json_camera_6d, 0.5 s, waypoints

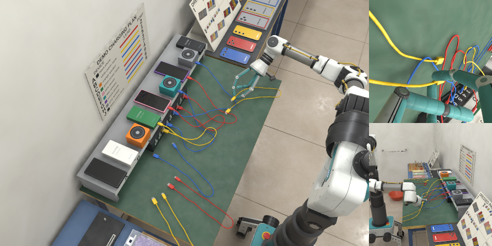R 250 -130 1689, -60 76 24, -48 -10 -87, 36, tips 0 53 154, 10 4 198, -7 7 198. Base. Camera 1385, -1 -55 -83
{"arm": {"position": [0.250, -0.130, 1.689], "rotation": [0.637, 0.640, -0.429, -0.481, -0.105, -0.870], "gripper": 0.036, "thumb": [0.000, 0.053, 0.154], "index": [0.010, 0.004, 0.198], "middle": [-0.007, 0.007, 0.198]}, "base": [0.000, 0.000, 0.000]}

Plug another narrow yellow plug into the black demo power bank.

{"arm": {"position": [0.265, -0.205, 1.709], "rotation": [0.364, 0.773, -0.519, -0.582, -0.246, -0.775], "gripper": 0.021, "thumb": [0.000, 0.053, 0.154], "index": [0.000, 0.003, 0.195], "middle": [0.001, 0.004, 0.195]}, "base": [0.000, 0.000, 0.000]}
